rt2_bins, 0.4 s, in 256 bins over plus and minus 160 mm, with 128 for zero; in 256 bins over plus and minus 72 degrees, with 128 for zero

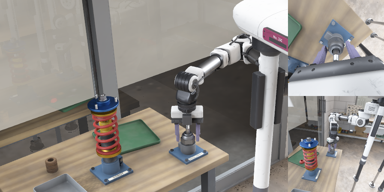R 436 262 71, 0 1 -100, -44 -90 -1, 60. Base. Camera -935 875 991, 85 -28 -44, -35 -93 -7

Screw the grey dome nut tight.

0 128 128 129 128 127 211 115 128 128 128
